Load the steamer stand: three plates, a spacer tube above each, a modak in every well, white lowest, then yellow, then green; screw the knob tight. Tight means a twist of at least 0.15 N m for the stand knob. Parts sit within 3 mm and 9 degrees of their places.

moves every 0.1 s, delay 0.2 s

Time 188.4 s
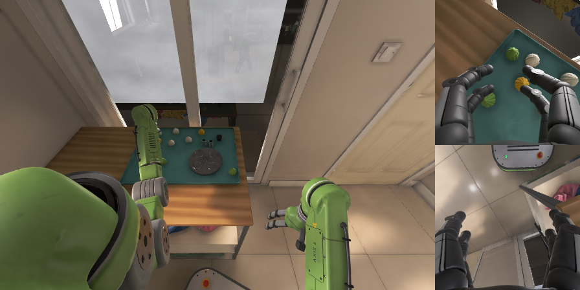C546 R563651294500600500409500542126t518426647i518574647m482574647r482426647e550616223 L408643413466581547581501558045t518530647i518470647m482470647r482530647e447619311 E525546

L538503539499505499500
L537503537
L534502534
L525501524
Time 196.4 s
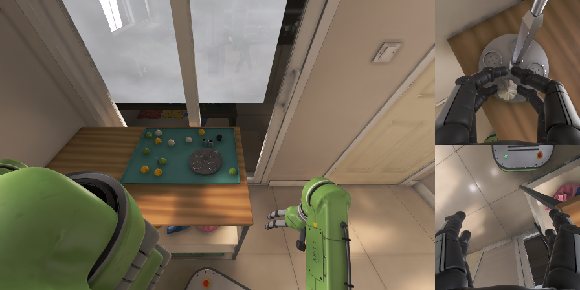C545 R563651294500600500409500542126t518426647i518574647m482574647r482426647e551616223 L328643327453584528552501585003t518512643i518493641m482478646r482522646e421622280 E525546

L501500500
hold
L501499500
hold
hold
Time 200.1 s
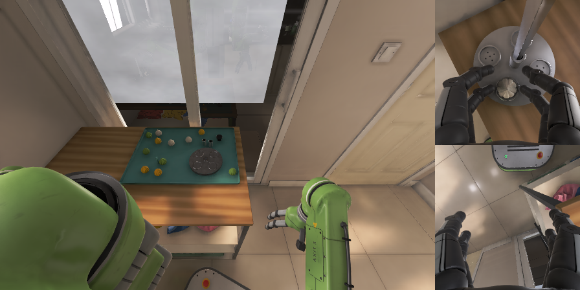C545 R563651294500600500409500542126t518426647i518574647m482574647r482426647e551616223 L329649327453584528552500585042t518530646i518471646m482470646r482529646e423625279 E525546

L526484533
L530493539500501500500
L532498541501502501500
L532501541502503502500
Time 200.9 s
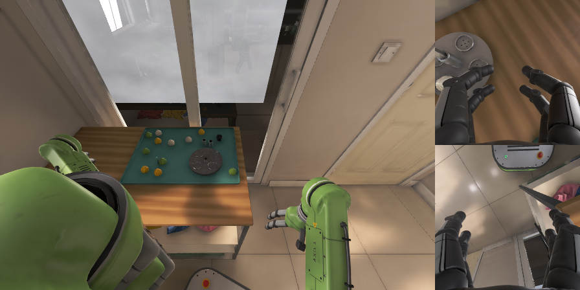C545 R563651294500600500409500542126t518426647i518574647m482574647r482426647e551616223 L350642357452582532555500583043t518530646i518471646m482470646r482529646e431624288 E525546

L532501540502503502500
L532501541502504502500
L531500541502504502500
L531500540502503502500
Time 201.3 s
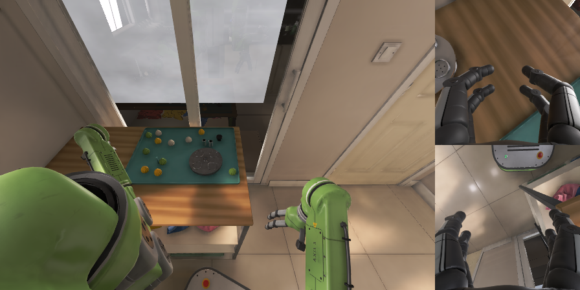C545 R563651294500600500409500542126t518426647i518574647m482574647r482426647e551616223 L364643375451580536559500581043t518530646i518471646m482470646r482529646e435624295 E525546

L532500540503503502500
L532500540503504503500
L532500540502504503500
L532500540502503502500
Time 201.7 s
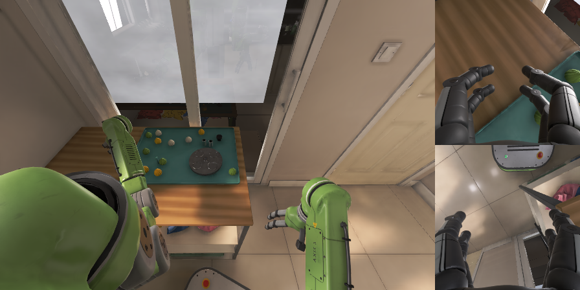C546 R563651294500600500409500542126t518426647i518574647m482574647r482426647e551616223 L377644393450577540562500578043t518530646i518471646m482470646r482529646e440623302 E525546

L532500540503503501500
L531500540503504502500
L531500540503504502500
L531500540502503502500
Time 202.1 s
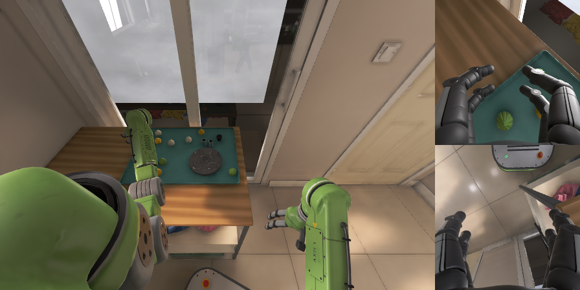C546 R563651294500600500409500542126t518426647i518574647m482574647r482426647e550616223 L391644412450574544566500575043t518530646i518471646m482471646r482529646e444620312 E525546

L530500538502503502500
L528500534502503502500
L521500525502502501500
L512499515
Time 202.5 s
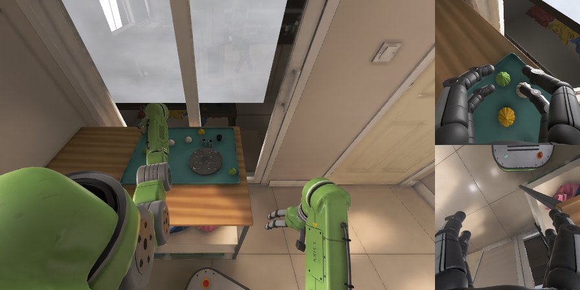C546 R563651294500600500409500542126t518426647i518574647m482574647r482426647e550616223 L404645429449572548569501572043t518530646i518471646m482471646r482529646e448613322 E525546

L505499506501501500500
hold
hold
L500498498
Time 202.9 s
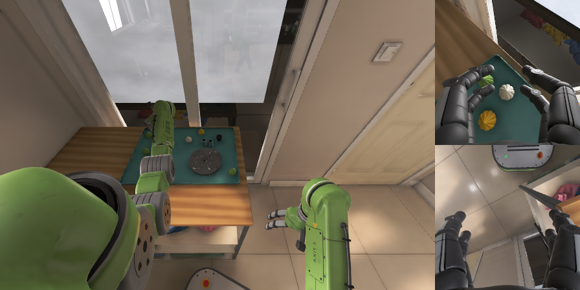C546 R563651294500600500409500542126t518426647i518574647m482574647r482426647e550616223 L408645435449571549570501571043t518530646i518471646m482471646r482529646e451609328 E525546

L500499498
L500505498
L500511499
L500517499
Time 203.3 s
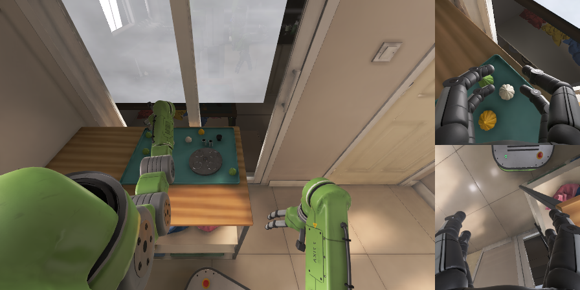C546 R563651294500600500409500542126t518426647i518574647m482574647r482426647e550616223 L408646435449570550570500571043t518530646i518471646m482471646r482529646e451609328 E525546

L500519499
L500519498
L500513498
L501507498
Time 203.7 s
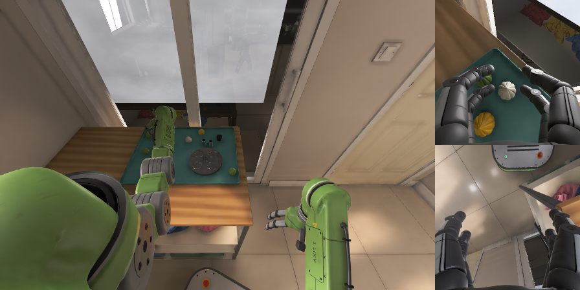C546 R563651294500600500409500542126t518426647i518574647m482574647r482426647e550616223 L408654435450571550570500571043t518530646i518471646m482471646r482529646e451611327 E525546

hold
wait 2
L500499499t500495500i500505500m500505500r500495500
L500500499501500499500t500489500i500510500m500510500r500490500
Lt500497499i500505499m500504499r500495499
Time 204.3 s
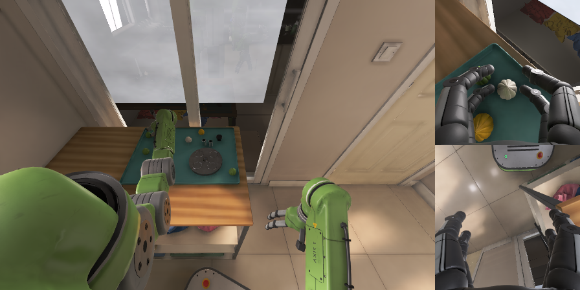C546 R563651294500600500409500542126t518426647i518574647m482574647r482426647e550616223 L408657435450571550570500571043t518530646i518471646m482471646r482529646e451612327 E525546

L500499499500500500500t500499500i500501500m500501500r500499500
Lt500497500i500503500
Lt500495500i500506499m500507499r500494499
Lt500492498i500512497m500513497r500487497
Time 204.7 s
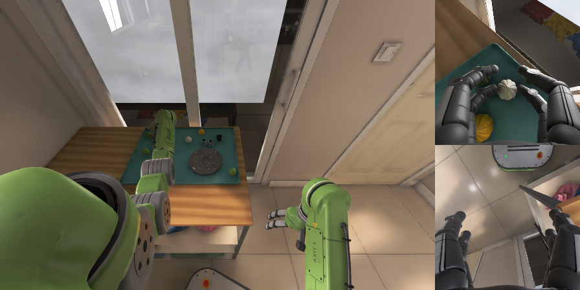C546 R563651294500600500409500542126t518426647i518574647m482574647r482426647e550616223 L408657435450571550570499571030t518524646i518478646m482475646r482524646e451612327 E525546

Lt500491497i500514495m500517495r500483495
Lt500493497
hold
hold
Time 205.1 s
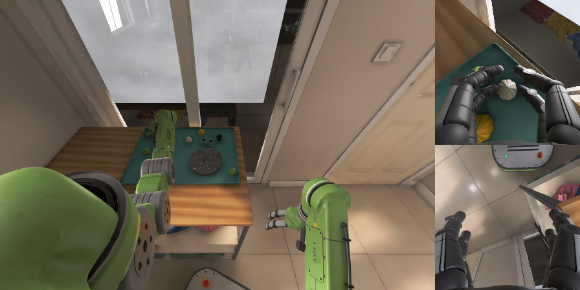C546 R563651294500600500409500542126t518426647i518574647m482574647r482426647e550616223 L408657435450571550570500571010t518515644i518488643m482477646r482522646e451612327 E525546

L501491498i500500501
L500483497500498500500i500499500
L495472493500494500500
L489465486500490500500i500500499
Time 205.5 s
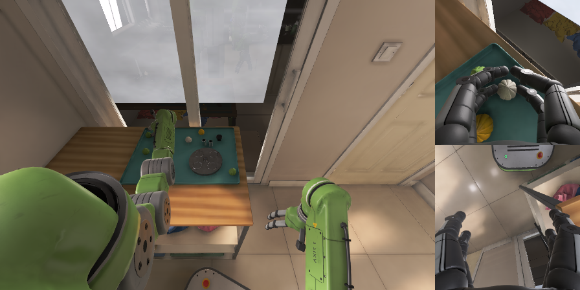C546 R563651294500600500409500542126t518426647i518574647m482574647r482426647e550616223 L408656435450571550570500571002t518511643i518493641m482477646r482522646e451612327 E525546

L480469475500487500500
L471479466500485500500i500500501
L466490461500484500500i500500501
L465496460499484500500
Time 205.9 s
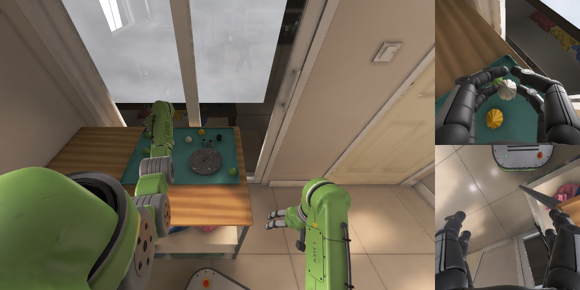C546 R563651294500600500409500542126t518426647i518574647m482574647r482426647e550616223 L403644429444571543561499579002t518511643i518493641m482477646r482522646e450610326 E525546

L465500459499483500500
L466500459499483500500
L466500459499483501500
L465500459500484501500
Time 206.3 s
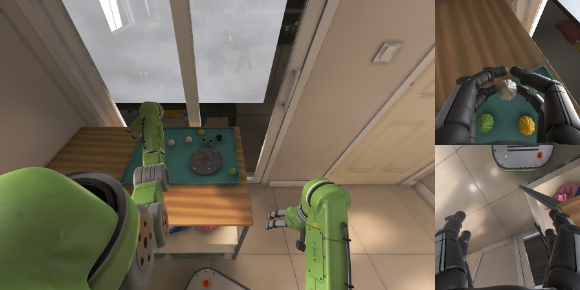C546 R563651294500600500409500542126t518426647i518574647m482574647r482426647e551616223 L388642413436571529541499591002t518511643i518493642m482477646r482522646e446613321 E525546

L465500458500484500500
L465500459499483500500
L465500459499483500500
L465500459500483500500
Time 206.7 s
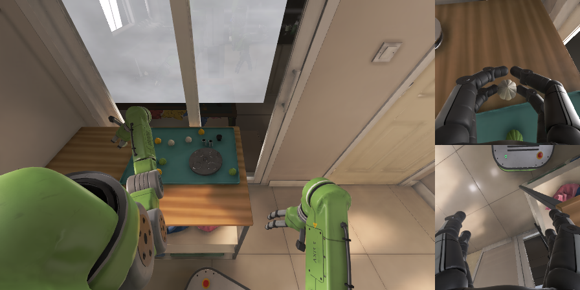C546 R563651294500600500409500542126t518426647i518574647m482574647r482426647e550616223 L373642395431571514519499598002t518511643i518493642m482477646r482522646e441616315 E525546

L466500459500484500500
L466500459499484500500
L466500459499484500500
L466500459500484500500
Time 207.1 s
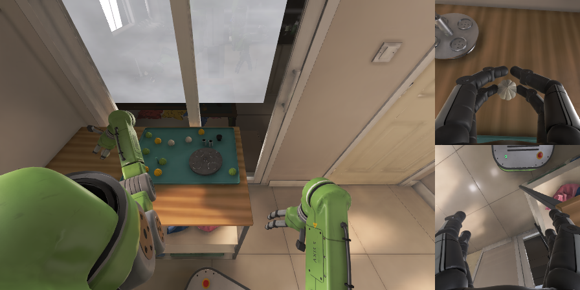C546 R563651294500600500409500542126t518426647i518574647m482574647r482426647e551616223 L358643378430571497495499600002t518511643i518493642m482477646r482522646e435616312 E525546

L466500460500484501500
L466499460500484501500
L468499461499485500500
L471499465499487500500
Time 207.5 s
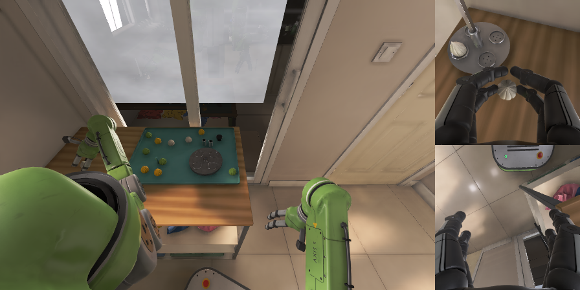C546 R563651294500600500409500542126t518426647i518574647m482574647r482426647e551616223 L343643360433571480471499596002t518511643i518493642m482477646r482522646e428615310 E525546

L479499474500491500500
L487500483500495500500
L495498491
hold
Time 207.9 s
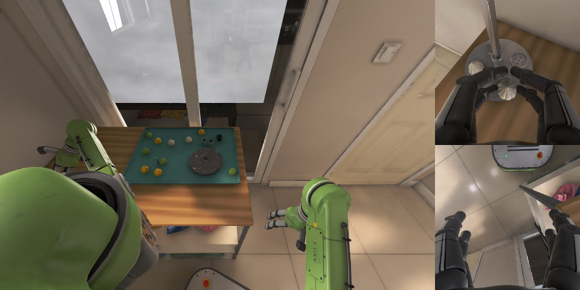C545 R563651294500600500409500542126t518426647i518574647m482574647r482426647e551616223 L331644345438571467454500589002t518511643i518493642m482477646r482522646e420612308 E525546

L501499499
hold
L500500499
L500503499
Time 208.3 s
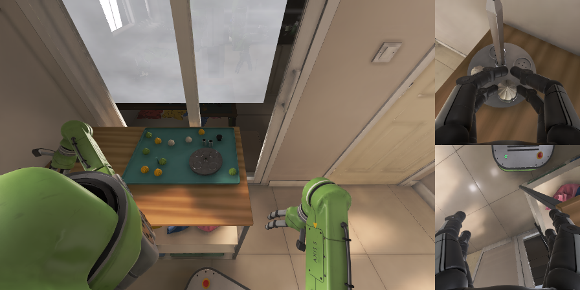C546 R563651294500600500409500542126t518426647i518574647m482574647r482426647e551616223 L330643343438571466452500588002t518511643i518493642m482477646r482522646e419612308 E525546

L501507499500500501500
L501511499
L501513499
L500511499
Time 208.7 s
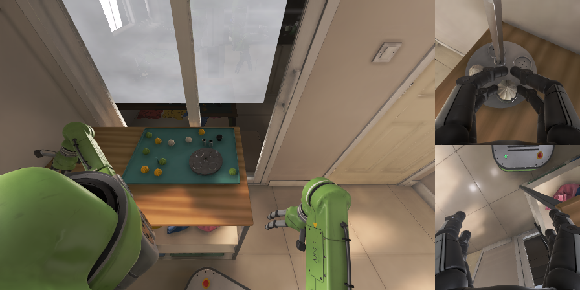C545 R563651294500600500409500542126t518426647i518574647m482574647r482426647e551616223 L330646344438571466452500588002t518511643i518493642m482477646r482522646e420612308 E525546

L500509499
L501505498
L501501498
hold
